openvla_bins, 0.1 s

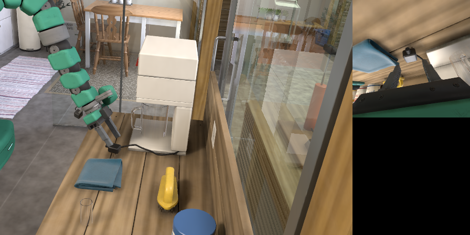R -225 75 1329, 50 84 23, 25 -40 88, 57. Camera 1579, 10 -90 -43

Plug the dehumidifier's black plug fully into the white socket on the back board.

128 133 129 128 130 129 132
